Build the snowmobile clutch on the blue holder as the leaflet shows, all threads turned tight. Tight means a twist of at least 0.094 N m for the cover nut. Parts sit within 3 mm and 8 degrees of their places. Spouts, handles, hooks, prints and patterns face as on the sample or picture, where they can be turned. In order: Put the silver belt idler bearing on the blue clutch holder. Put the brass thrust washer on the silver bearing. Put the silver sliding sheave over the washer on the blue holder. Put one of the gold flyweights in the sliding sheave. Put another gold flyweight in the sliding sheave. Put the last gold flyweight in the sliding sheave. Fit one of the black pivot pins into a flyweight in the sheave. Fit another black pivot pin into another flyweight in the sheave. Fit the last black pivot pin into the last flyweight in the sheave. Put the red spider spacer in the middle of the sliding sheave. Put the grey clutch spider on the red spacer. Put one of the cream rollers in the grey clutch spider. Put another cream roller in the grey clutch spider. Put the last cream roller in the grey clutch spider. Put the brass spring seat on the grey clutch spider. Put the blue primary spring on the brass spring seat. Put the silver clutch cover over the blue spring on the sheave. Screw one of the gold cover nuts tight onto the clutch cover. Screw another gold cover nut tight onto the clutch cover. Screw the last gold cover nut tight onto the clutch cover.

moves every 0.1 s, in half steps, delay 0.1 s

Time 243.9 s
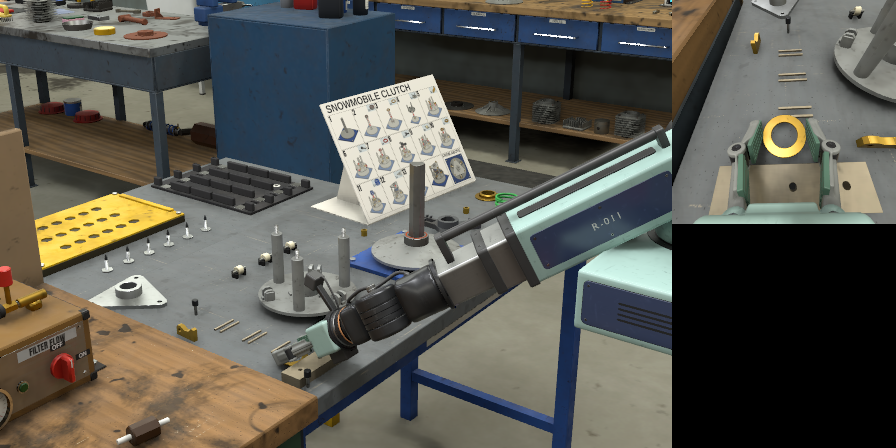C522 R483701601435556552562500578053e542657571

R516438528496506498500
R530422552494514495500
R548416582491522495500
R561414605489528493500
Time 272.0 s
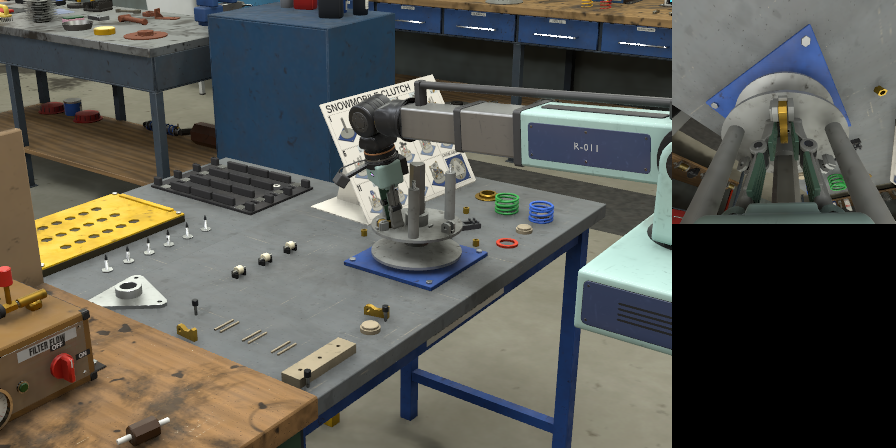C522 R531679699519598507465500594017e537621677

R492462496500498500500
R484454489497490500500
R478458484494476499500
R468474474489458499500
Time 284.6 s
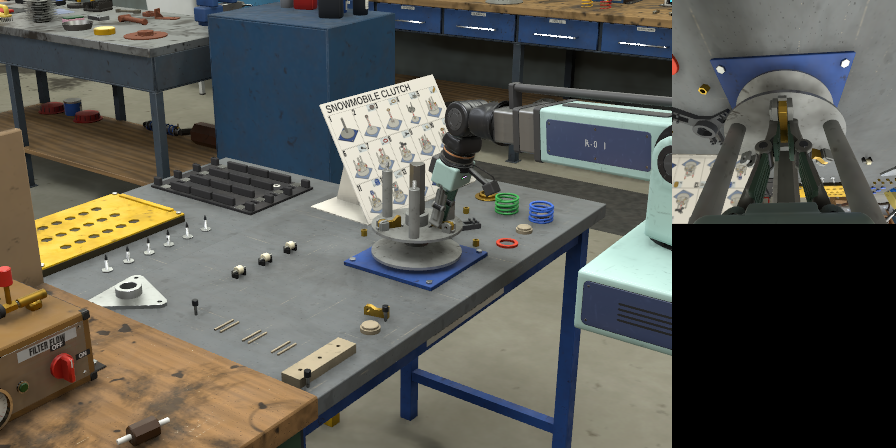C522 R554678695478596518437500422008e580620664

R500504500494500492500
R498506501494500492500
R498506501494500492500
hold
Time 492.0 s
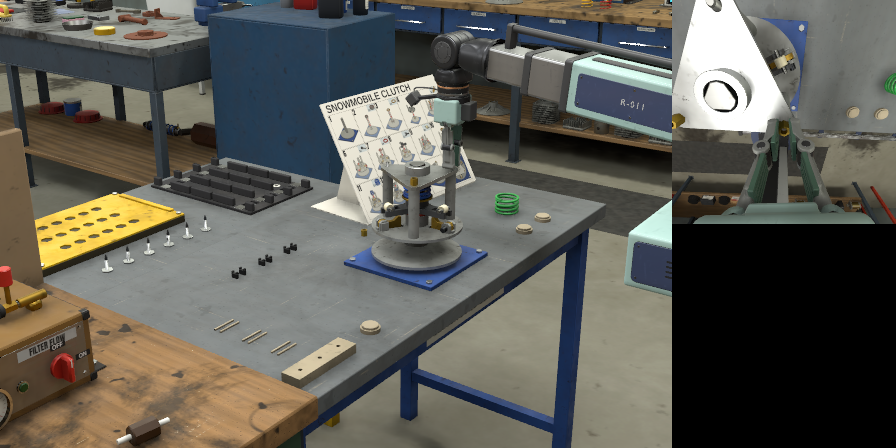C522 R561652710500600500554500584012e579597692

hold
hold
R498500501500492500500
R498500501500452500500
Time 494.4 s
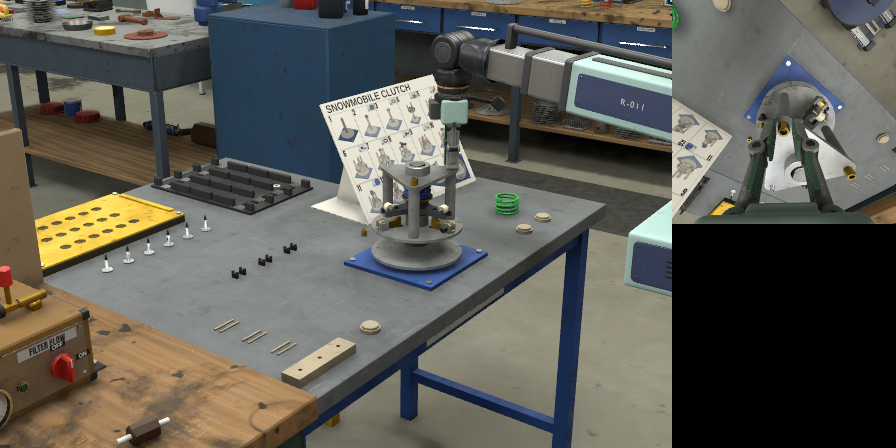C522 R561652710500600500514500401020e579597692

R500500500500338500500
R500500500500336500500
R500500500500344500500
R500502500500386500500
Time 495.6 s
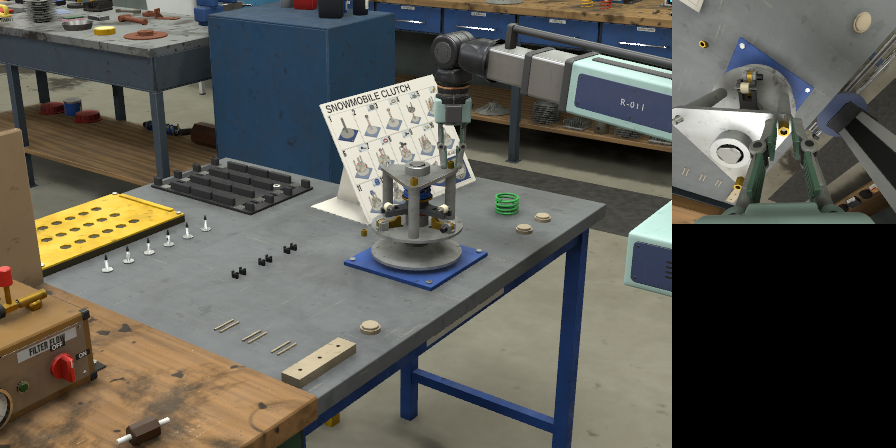C522 R561652710500600500600500494013e579597693

hold
hold
hold
R500500500500544500500
R500500500500588500500
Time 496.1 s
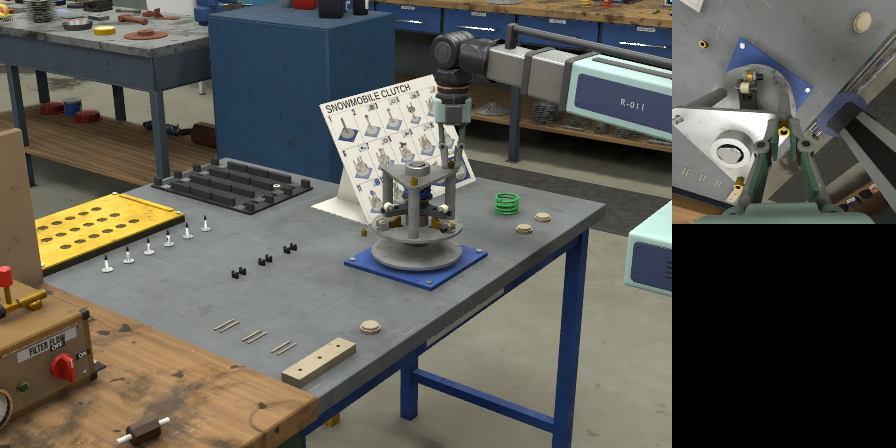C522 R561652710500600500600500494012e579597693

R500500500500626500500
R500500500500642500500
R500500500500646500500
R500500500500648500500
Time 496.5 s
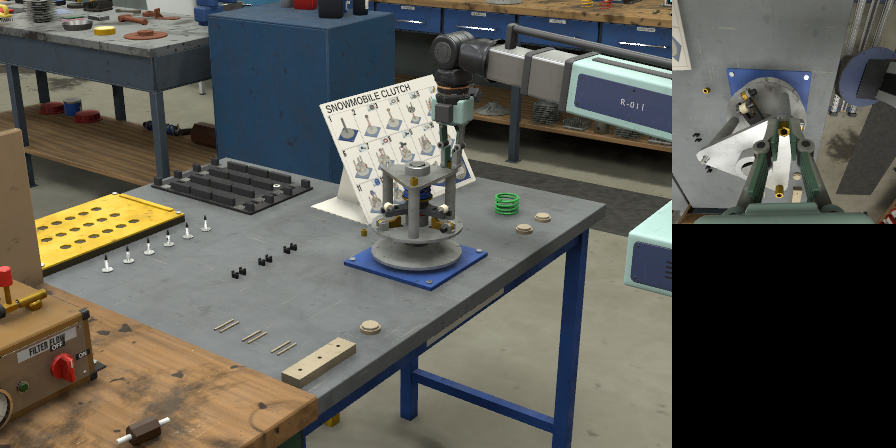C522 R561652710500600500577500436012e579597692

R500500500500650500500
R500500500500650500500
R500500500500650500500
R502500499500648500500
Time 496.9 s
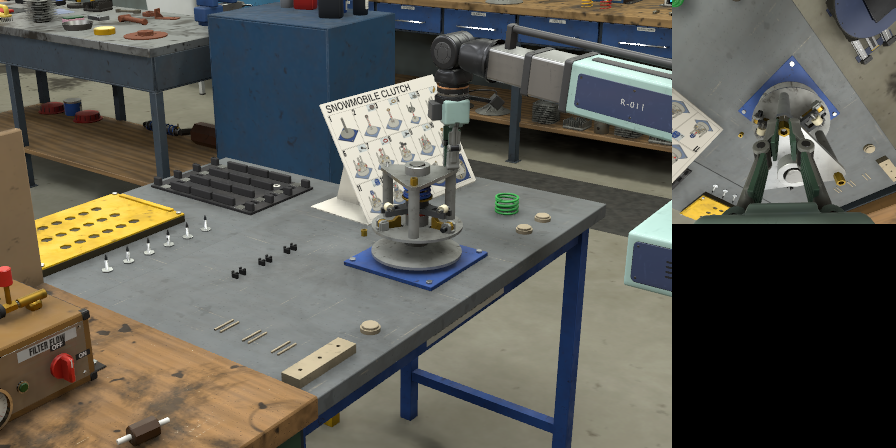C522 R561652710500600500508500400012e579597692

R502500499500648500500
R502500499500648500500
R502500499500650500500
R502500499500650500500
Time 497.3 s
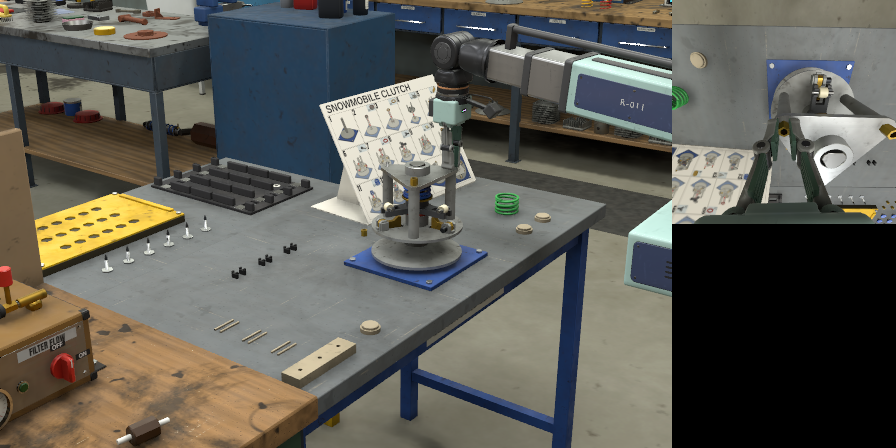C522 R561652710500600500434500425012e579597692

R502500499500650500500
R502500499500648500500
R502500499500648500500
R500500497500644500500
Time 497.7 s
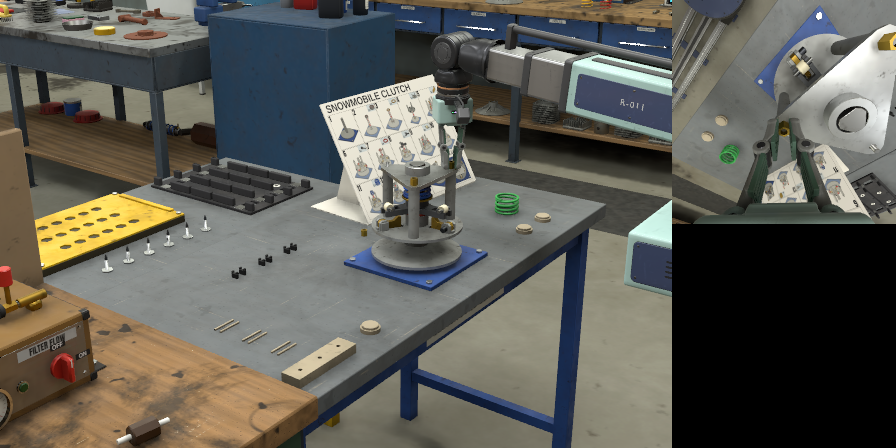C522 R561652710500600501400500495012e579597692

R499500498498620501500
R499500498498590501500
R499500498498566501500
R499500498500552500500
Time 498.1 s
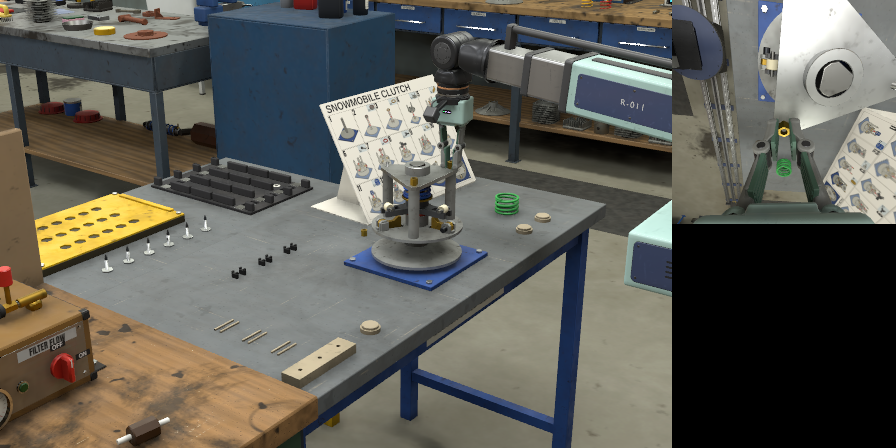C522 R561652710500600500416500555012e579597692

R499500498500536500500
hold
hold
hold
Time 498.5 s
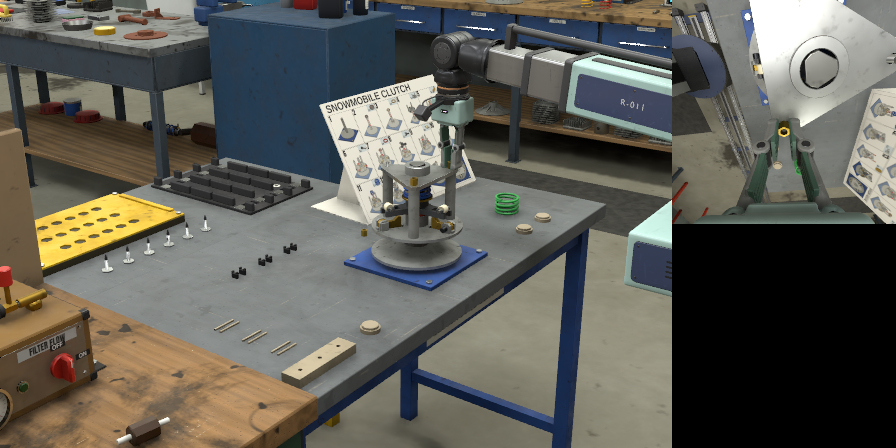C522 R561652710500600500428500569012e579597692

hold
R499500498498500501515
hold
hold
R499500498500500500500
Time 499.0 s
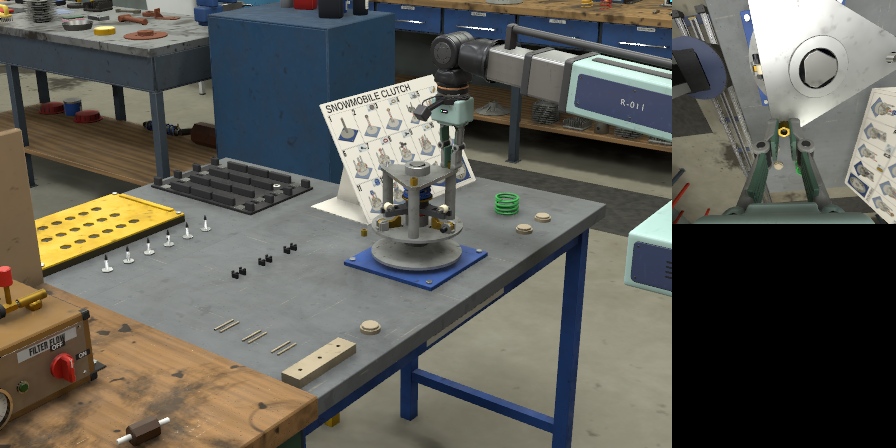C522 R561652710500600500428500570017e579597692

hold
R501500502
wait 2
R500496500
R500480500
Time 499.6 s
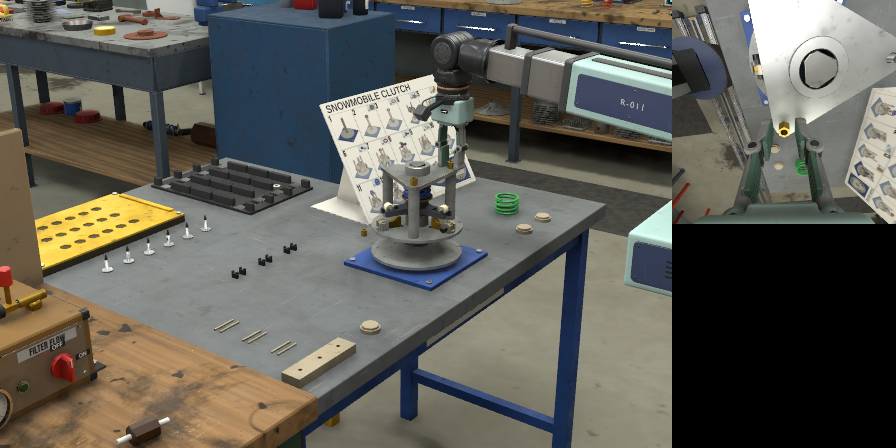C522 R561652710500600500428500570027e579597692

R500464500
R500456500
R497462502500496500500
R487480510500488500500
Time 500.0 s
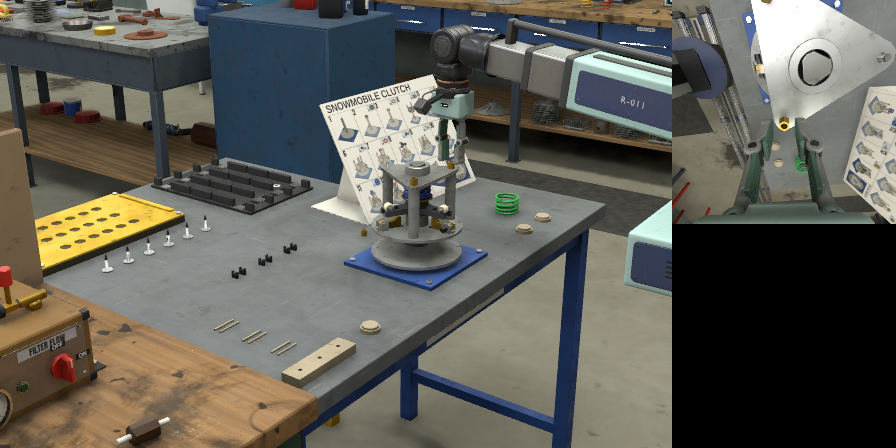C522 R561648710500600500428500570027e579594692

R475498520500476500500
R457516536500458500500
R440526549500440500500
R420538567500418500500
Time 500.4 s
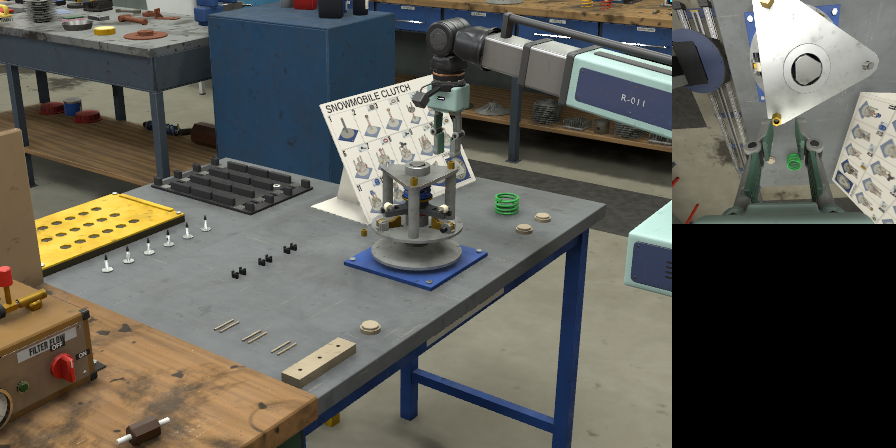C522 R558646712500600500422500562027e576592695

R403546580500400500500
R392554589500386500500
R386560591500376500500
R388564587500372500500
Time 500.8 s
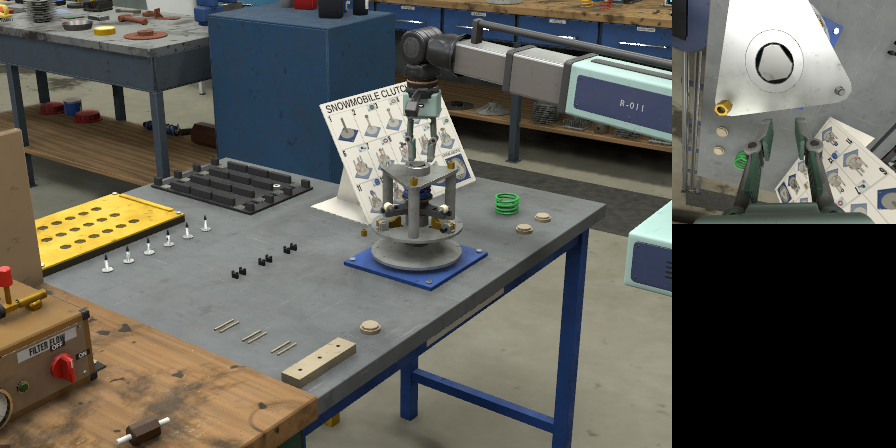C522 R544653724500600500402500518027e562597706

R394568582500370500500
R404572572500370500500
R414576562500370500500
R429578545501370502500
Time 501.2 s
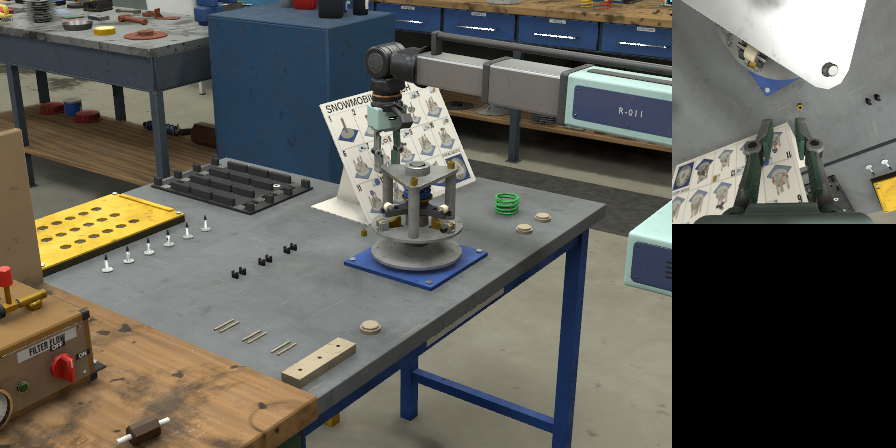C522 R527663737501600500413500451027e545606720

R445582530501368502500
R463584514501370502500
R476584501500372500500
R488578491500384500500
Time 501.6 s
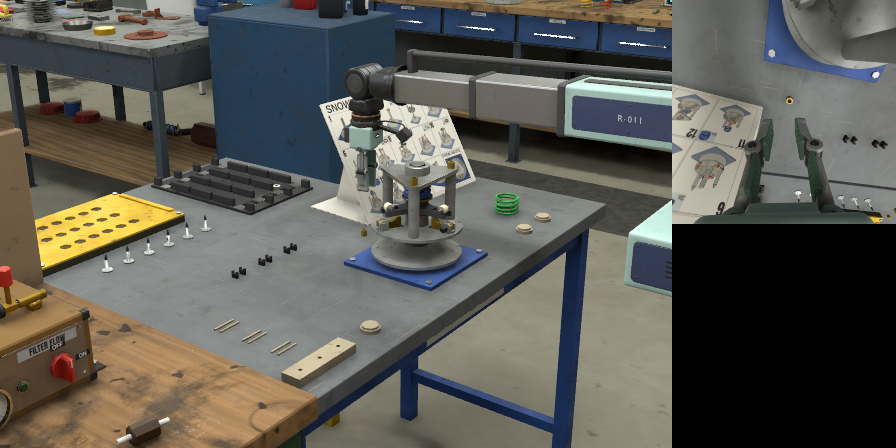C522 R518676743500600500465500406027e536617726

R497568487500398500500
R502552486500422500500
R503538488500444500500
R502522493500466500500
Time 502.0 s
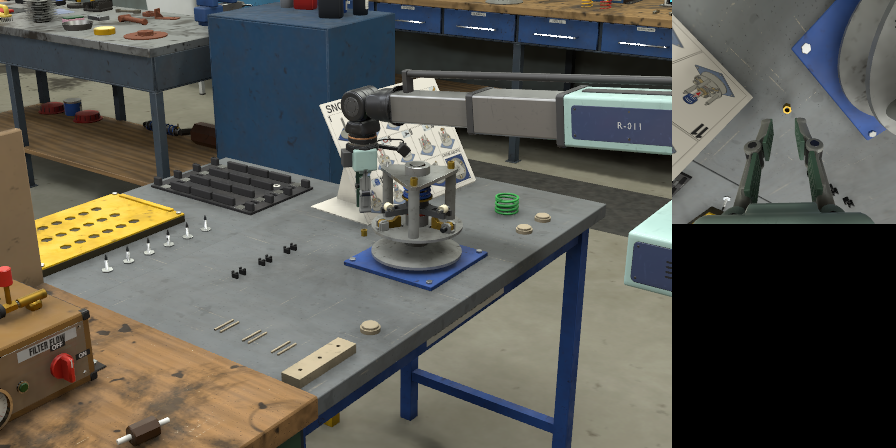C522 R516687741500600500522500402027e535627725

hold
R502504499
hold
hold
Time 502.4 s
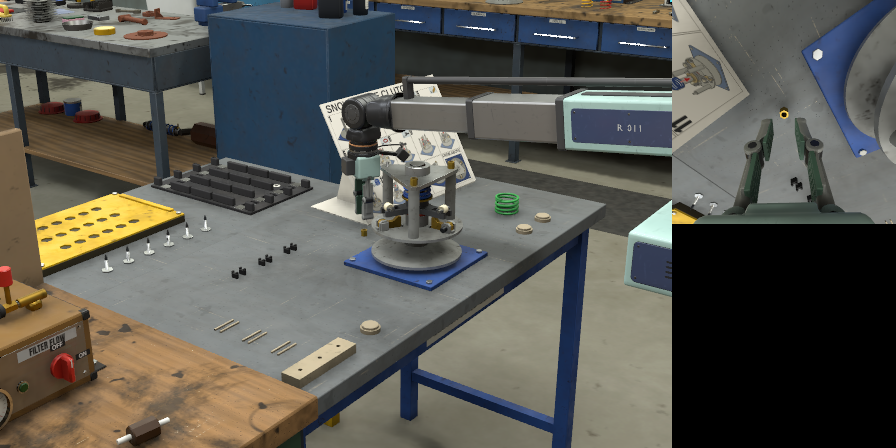C522 R517690740500600500536500407027e535630724

R499518498
R499536498
R499552498
R500556500
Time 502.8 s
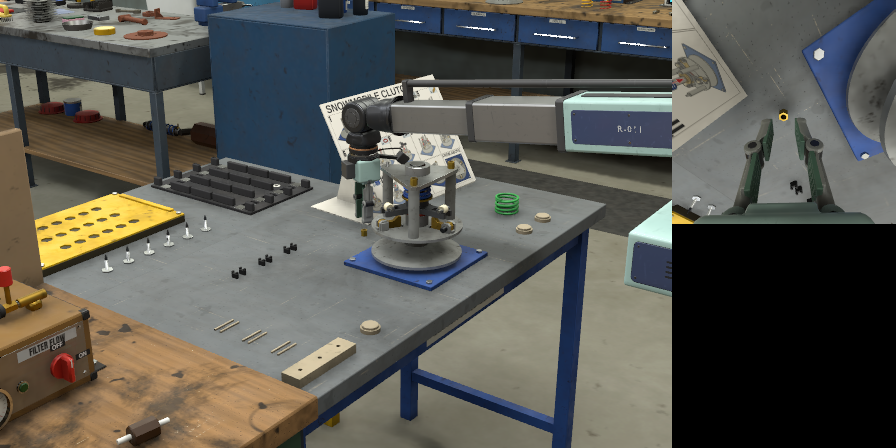C522 R516693740500600500536500407027e535631724

R500548500
R500538500
hold
hold
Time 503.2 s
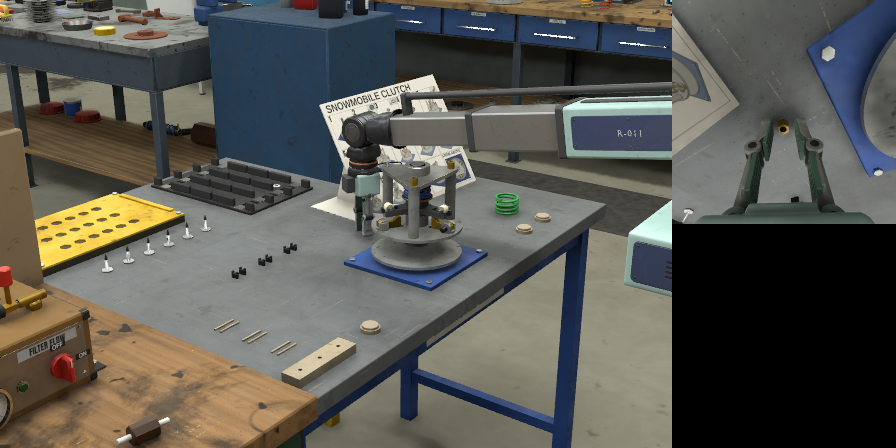C522 R516700740500600500536500407027e535638724

hold
hold
R500500500500500500473
hold
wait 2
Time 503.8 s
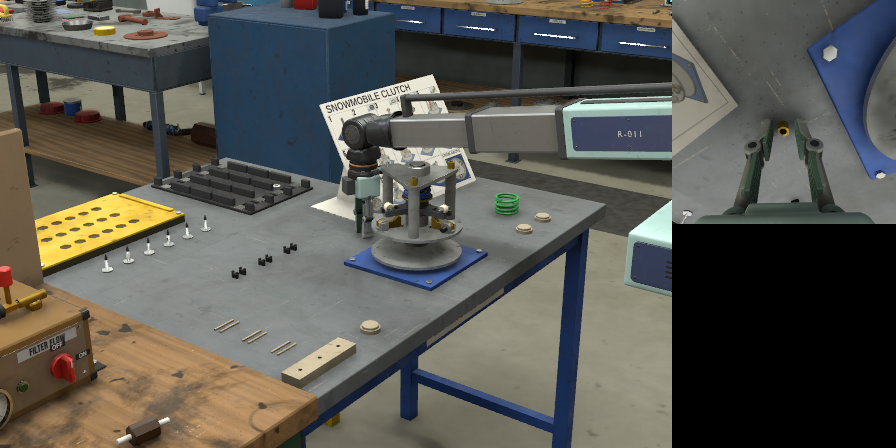C522 R516701740500600500536500407027e535639724

hold
hold
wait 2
R500482500
R500460500
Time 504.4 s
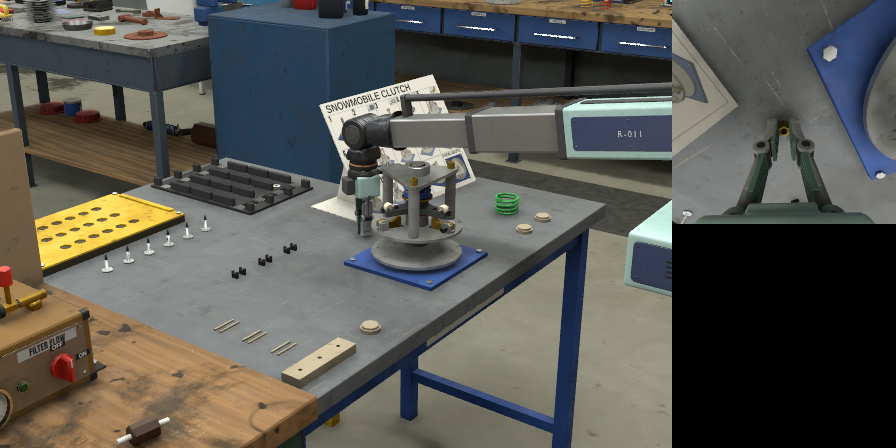C522 R516701740500600500536500407012e535639724

R500426500501498502500
R500400497500494500500
R504392489500478500500
R510390480500462500500
